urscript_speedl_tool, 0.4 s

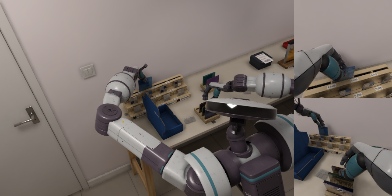R 254 1237 1289, -50 85 -16, -40 -7 91, 16, tips 21 40 153, 30 76 154, 6 76 154. L -145 1159 1458, 43 87 24, 44 3 -90, 2, tips 21 -45 153, 30 -67 155, 6 -68 154. Base. Camera 1361, -7 67 74, 99 11 0

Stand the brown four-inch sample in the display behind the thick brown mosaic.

speedl(in_tool([-0.009, 0.001, 0.014, 0.00, 0.00, 0.00]), a=5) # right
rq_move(220) # right
set_thumb([0.000, 0.000, 0.000]) # right
set_index([0.000, 0.000, 0.000]) # right
set_middle([0.000, 0.000, 0.000]) # right
speedl(in_tool([-0.021, 0.003, 0.014, 0.01, 0.10, 0.00]), a=5) # left
rq_move(255) # left
set_thumb([0.000, 0.000, 0.000]) # left
set_index([0.000, 0.000, 0.000]) # left
set_middle([0.000, 0.000, 0.000]) # left
set_base([0.000, 0.000, 0.000])
